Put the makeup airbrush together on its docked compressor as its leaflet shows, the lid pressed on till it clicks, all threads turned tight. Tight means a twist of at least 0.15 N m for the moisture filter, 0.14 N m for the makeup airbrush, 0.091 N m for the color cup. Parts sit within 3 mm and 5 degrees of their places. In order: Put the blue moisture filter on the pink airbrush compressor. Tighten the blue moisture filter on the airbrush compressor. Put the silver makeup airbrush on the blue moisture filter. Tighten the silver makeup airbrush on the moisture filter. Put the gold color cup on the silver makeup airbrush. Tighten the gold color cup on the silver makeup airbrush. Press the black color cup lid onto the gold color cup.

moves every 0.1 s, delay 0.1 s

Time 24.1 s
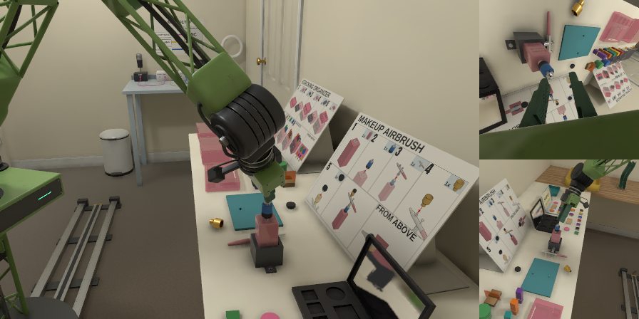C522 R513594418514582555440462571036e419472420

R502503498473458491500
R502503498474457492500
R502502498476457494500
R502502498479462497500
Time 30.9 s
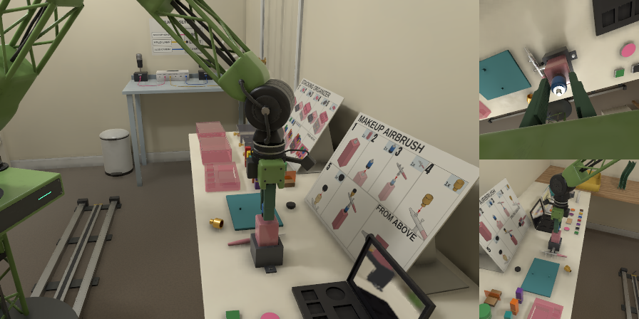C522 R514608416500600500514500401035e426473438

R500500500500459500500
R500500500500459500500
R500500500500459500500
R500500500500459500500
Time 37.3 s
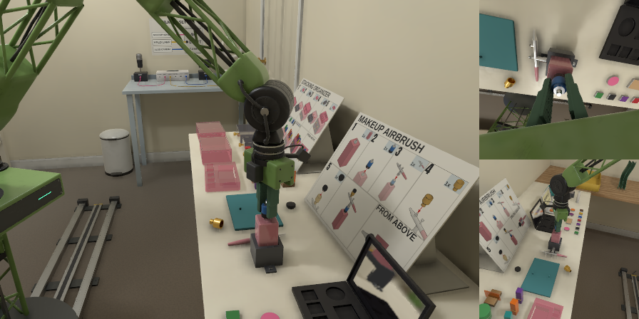C522 R514608416500600500549500413023e426473438

R500500500500541500500
R500500500500535500500
R500500500500519500500
hold
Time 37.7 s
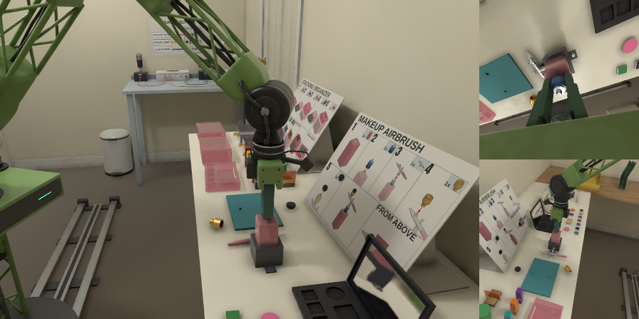C522 R514608416500600500498500400023e426473438

hold
R500500500500500500512
hold
hold
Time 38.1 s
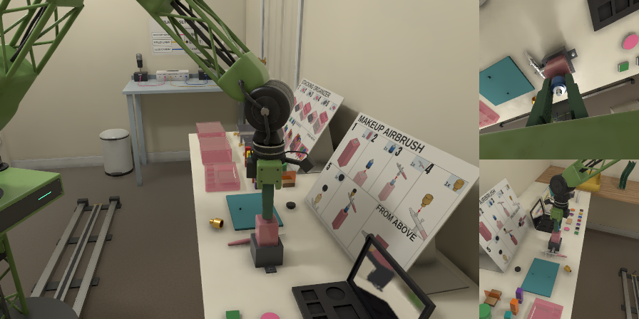C522 R514608416500600500496500400027e426473438

hold
R500500500500499500500
R500500500500486500500
R500500500500470500500
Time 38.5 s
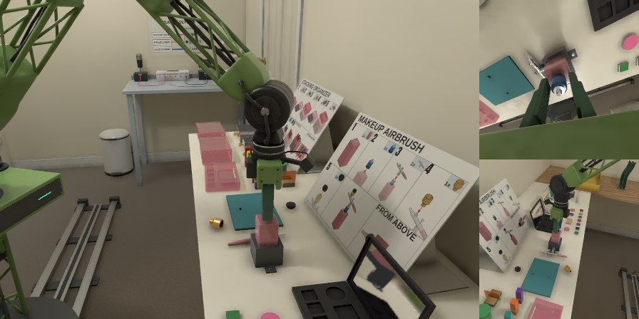C522 R514608416500600500499500400035e426473438

R500500500500462500500
R500500500500460500500
R500500500500459500500
R500500500500459500500
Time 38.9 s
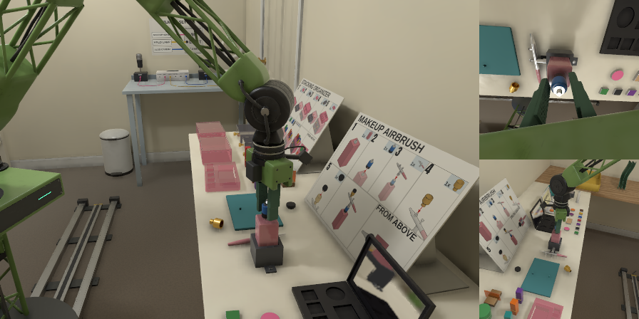C522 R514608416500600500552500415035e426473438

R500500499500459500500
R500500499500459500500
R500500500500459500500
R500500501500459500500
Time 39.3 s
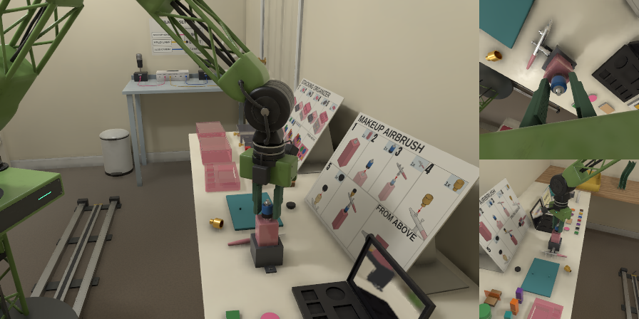C522 R514608416500600500592500460035e426473438

R500500500500459500500
R500500500500459500500
R500500500500459500500
R500500500500459500500
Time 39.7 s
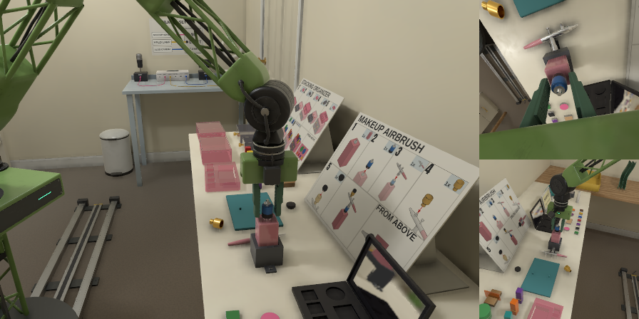C522 R514608416500600500598500520035e426473438

R500500500500459500500
R500500500500459500500
R500500500500460500500
R500500500500460500500
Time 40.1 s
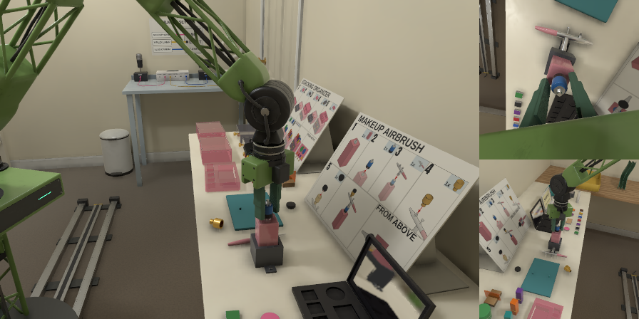C522 R514608416500600500569500572035e426473438

R500500500500459500500
R500500500500459500500
R500500500500459500500
R500500500500459500500
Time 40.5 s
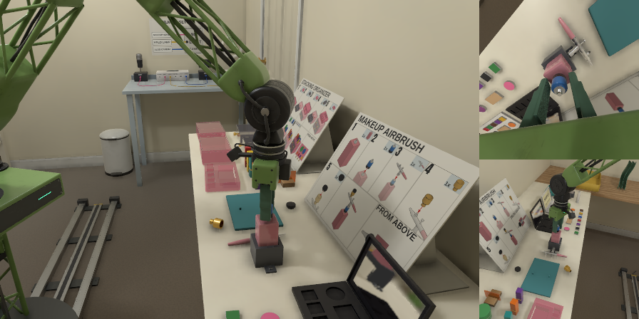C522 R514608416500600500516500599035e426473438

R500500500500459500500
R500500500500459500500
R500500500500459500500
R500500500499459500500
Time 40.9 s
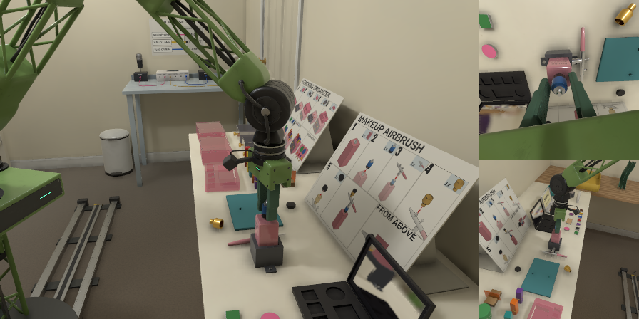C522 R514608416500600500456500590035e426473438

R500500500500459500500
R500500500500459500500
R500500499500460500500
R499500500500460500500
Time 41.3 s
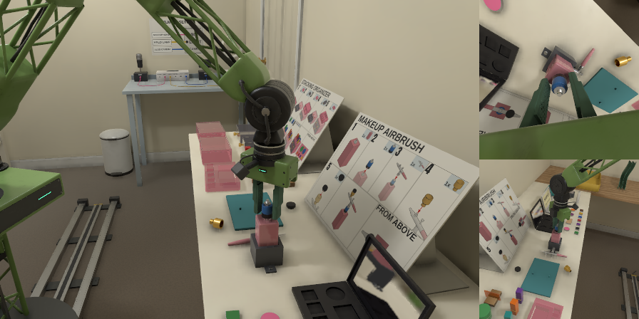C522 R514608416500600500413500549035e426473438

R500500500500459500500
R500500500500459500500
R500500500500467500466
R500500500500483500500
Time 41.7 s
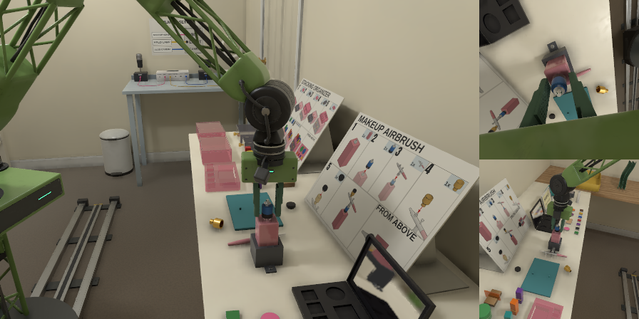C522 R514608416500600500400500492034e426473438

R500500500500495500500
hold
hold
hold
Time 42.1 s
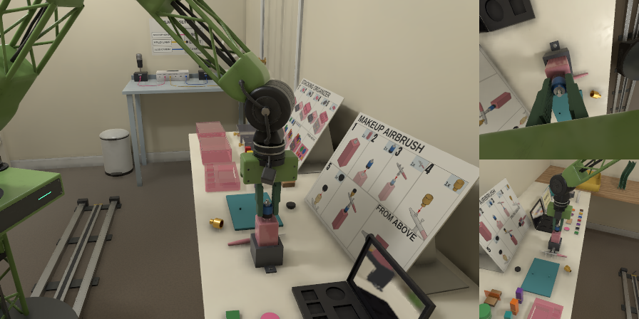C522 R514608416500600500402500483023e426473438

R500500500500508500500
R500500500500524500500
R500500500500536500500
R500500500500540500500
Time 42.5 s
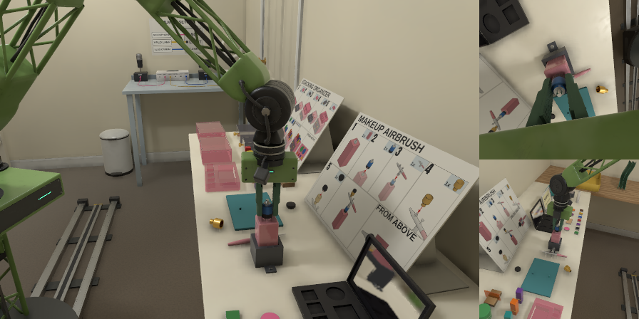C522 R514608416500600500400500506023e426473438

R500500500500541499500
R500500500500541499500
R500500500500541500500
R500500500500541500500
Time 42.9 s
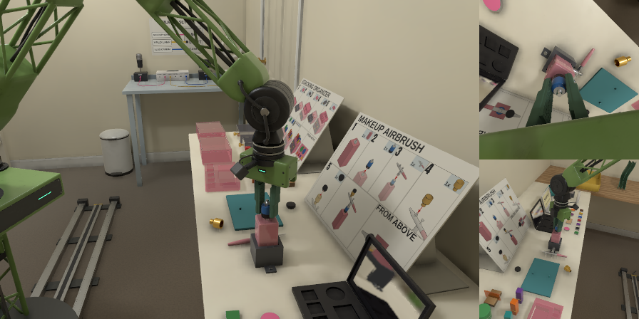C522 R514608416500600500421500561023e426473438

R500500500500541500500
R500500500500541500500
R500500500500541500500
R500500500499541500500
